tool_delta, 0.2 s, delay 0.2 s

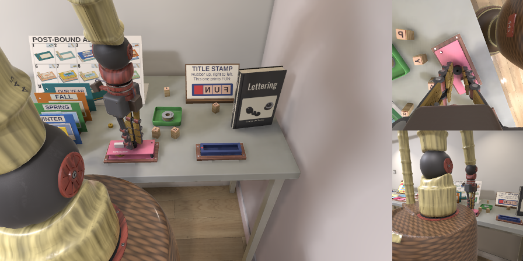R -182 512 533, 0 100 1, -37 1 -93, 20. Base. Camera 567, 1 66 75, 100 -2 0

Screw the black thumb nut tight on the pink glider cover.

R500500501500500562515 B500500500
